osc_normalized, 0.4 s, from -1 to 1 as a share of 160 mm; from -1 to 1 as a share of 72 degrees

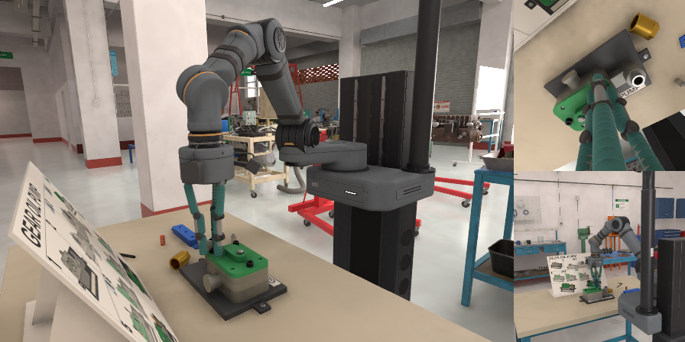R 567 95 880, 0 0 -100, 16 -99 0, 20. Base. Camera 815 610 1139, -56 -80 -19, -82 58 -3

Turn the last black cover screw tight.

[0.000, 0.000, 0.000, 0.000, 0.000, 0.000, 1.00, 0.000, 0.000, 0.000]
